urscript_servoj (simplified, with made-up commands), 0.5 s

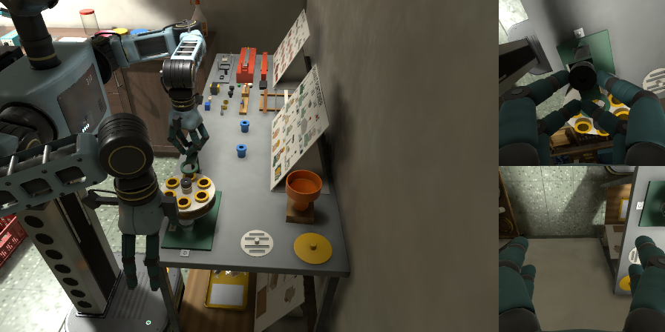R joints -15 106 30 106 -70 99 114, 404 -401 1147, 0 0 -100, 0 100 0, 112, tips 19 -66 131, 19 66 131, -19 66 131, -19 -66 131. L joints 98 19 -87 106 -81 94 70, 375 -6 1067, -1 1 -100, 95 -31 -1, 24, tips 18 20 131, 19 -19 131, -19 -7 128, -19 7 128. Torso joints 739. Base. Camera 588 -749 1631, -5 77 -64, 100 6 0
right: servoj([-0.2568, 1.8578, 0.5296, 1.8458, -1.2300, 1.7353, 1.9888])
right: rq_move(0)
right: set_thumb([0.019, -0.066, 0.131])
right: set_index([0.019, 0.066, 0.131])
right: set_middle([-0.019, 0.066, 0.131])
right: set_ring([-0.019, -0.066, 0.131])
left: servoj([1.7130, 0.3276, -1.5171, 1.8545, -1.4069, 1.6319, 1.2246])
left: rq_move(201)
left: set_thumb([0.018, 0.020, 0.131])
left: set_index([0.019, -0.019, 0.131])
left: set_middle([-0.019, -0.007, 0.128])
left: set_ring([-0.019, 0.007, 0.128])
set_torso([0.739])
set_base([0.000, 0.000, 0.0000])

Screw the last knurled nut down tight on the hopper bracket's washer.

right: servoj([-0.2586, 1.8592, 0.5296, 1.8453, -1.2297, 1.7336, 1.9887])
left: servoj([1.6670, 0.3965, -1.4672, 1.9589, -1.4381, 1.6767, -0.0303])
left: rq_move(237)
left: set_thumb([0.018, 0.007, 0.126])
left: set_index([0.019, 0.002, 0.123])
left: set_middle([-0.019, 0.001, 0.124])
left: set_ring([-0.019, -0.002, 0.124])
set_base([0.000, 0.000, 0.0002])
